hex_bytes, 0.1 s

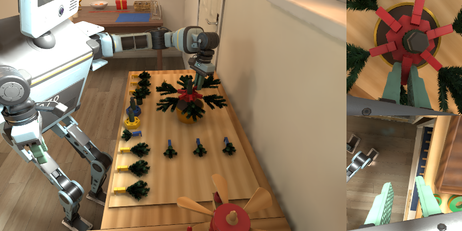R -348 453 425, 0 100 0, 41 0 -91, 34. L 114 535 918, -14 99 -9, -55 0 83, 11. Base. Camera 700, 0 61 79, 100 0 0

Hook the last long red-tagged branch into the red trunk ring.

800800800800800800B167F37FF852800800800FFF800800800
